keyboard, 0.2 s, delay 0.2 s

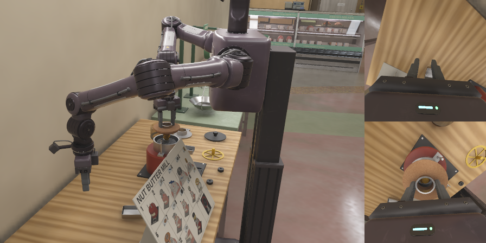R -51 547 1343, 0 100 0, 87 0 49, 49. L -300 606 931, 0 100 0, -19 0 98, 30. Base. Camera 780, 1 37 93, 100 -3 0

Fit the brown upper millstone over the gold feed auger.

R> f4 s1 x10
